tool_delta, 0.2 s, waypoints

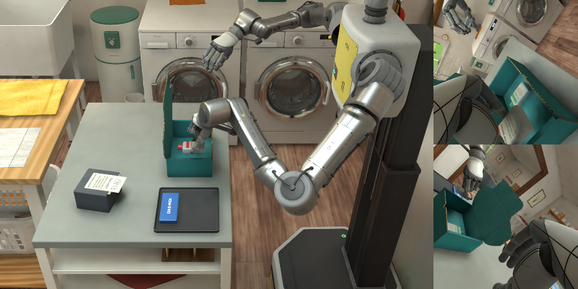R -9 876 1715, -42 90 -11, -58 -36 -73, 32, tips 15 27 134, 25 75 135, 7 75 135, -11 75 131. L -70 959 1318, -39 92 0, 0 -1 -100, 26, tips 13 -19 134, 16 -76 136, 7 -48 67, -11 -46 60. Base. Camera 1084, 0 59 81, 100 0 0

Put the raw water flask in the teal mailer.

R500500500500500500501t500500500i500500500m500500500r500501500 L506451510500499499485t503479496i503521495m500500500r500500500 B500500500
